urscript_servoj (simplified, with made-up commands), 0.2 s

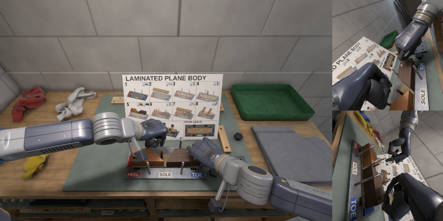R joints 76 66 -126 130 -3 -39 36, 404 -116 108, 50 -3 -86, 56 77 31, 0, tips 18 35 107, 20 52 108, 7 45 63, -10 43 56, -22 42 51. L joints 46 82 -103 114 58 -38 29, 427 18 141, 7 -16 -99, -61 78 -16, 0, tips 21 -44 80, 17 -47 124, 6 -43 74, -10 -41 66, -22 -39 60. Torso joints 642. Base. Head 0 46. Camera 114 0 644, 69 0 -72, 0 -100 0
right: servoj([1.3241, 1.1506, -2.1994, 2.2682, -0.0536, -0.6797, 0.6208])
right: rq_move(255)
right: set_thumb([0.018, 0.035, 0.107])
right: set_index([0.020, 0.052, 0.108])
right: set_middle([0.007, 0.045, 0.063])
right: set_ring([-0.010, 0.043, 0.056])
right: set_little([-0.022, 0.042, 0.051])
left: servoj([0.7956, 1.4242, -1.7905, 1.9977, 1.0167, -0.6668, 0.5123])
left: rq_move(255)
left: set_thumb([0.021, -0.044, 0.080])
left: set_index([0.017, -0.047, 0.124])
left: set_middle([0.006, -0.043, 0.074])
left: set_ring([-0.010, -0.041, 0.066])
left: set_little([-0.022, -0.039, 0.060])
set_torso([0.642])
set_base([0.000, 0.000, 0.0000])
set_head([-0.0013, 0.8021])

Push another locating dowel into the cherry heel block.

right: servoj([1.4431, 1.1408, -2.2938, 2.2427, -0.2816, -0.4616, 0.5406])
right: rq_move(253)
right: set_thumb([0.018, 0.043, 0.103])
right: set_index([0.020, 0.046, 0.104])
right: set_middle([0.007, 0.044, 0.063])
right: set_ring([-0.011, 0.043, 0.055])
right: set_little([-0.022, 0.041, 0.051])
left: set_thumb([0.022, -0.045, 0.081])
left: set_index([0.017, -0.048, 0.125])
left: set_middle([0.006, -0.044, 0.074])
left: set_ring([-0.010, -0.041, 0.067])
set_base([0.000, 0.000, 0.0001])
